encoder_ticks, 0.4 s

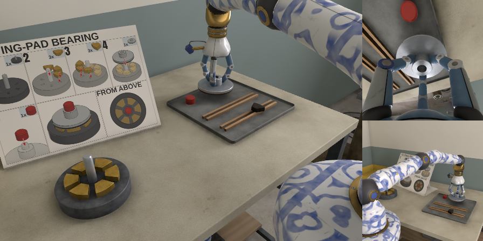R joints 11 72 -24 34 24 75 29, 685 -206 65, 2 0 -100, 58 -82 2, 34, tips 0 -25 146, 20 11 146, -23 14 146. Torso joints 510. Base. Camera 26 452 479, 67 -52 -53, -62 -78 -3
2178,2869,1770,2439,2325,2901,2380,34,0,-25,146,20,11,146,-23,14,146,510,0,0,2048

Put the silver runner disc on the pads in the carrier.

2060,2704,1733,2665,2329,2863,2308,20,0,7,127,-17,-10,116,17,-12,115,510,0,0,2048
